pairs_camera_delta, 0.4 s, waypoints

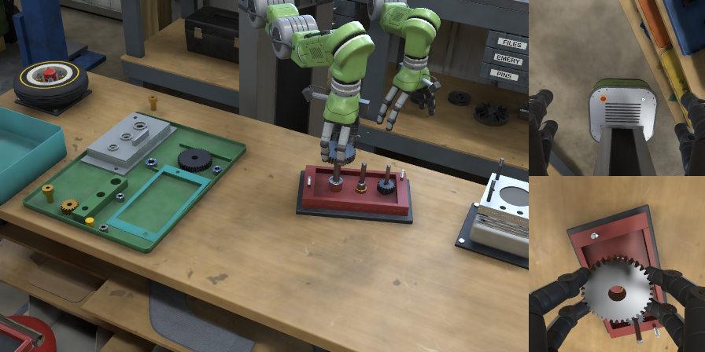R 162 -57 1509, -3 80 60, 36 -55 75, 52, tips 19 -33 146, 18 35 146, -18 35 146, -18 -34 146. L 377 -161 1828, -2 80 60, -84 31 -44, 126, tips 18 74 147, 18 -74 147, -18 -74 147, -18 74 147. Base. Camera 984, 2 -80 -60

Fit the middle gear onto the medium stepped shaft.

R: position x=+57 y=+8 z=+2 rotation rx=-0.3 ry=+2.2 rz=+1.0 grip=-15 thumb thumb_x=-1 thumb_y=+32 thumb_z=-11 index index_x=+2 index_y=-47 index_z=-21 middle middle_x=+2 middle_y=-47 middle_z=-21 ring ring_x=+2 ring_y=+47 ring_z=-21 | L: position x=+0 y=+0 z=+0 rotation rx=+0.1 ry=+0.0 rz=+0.0 | base forward=+0 left=+0 turn_left=+0.0
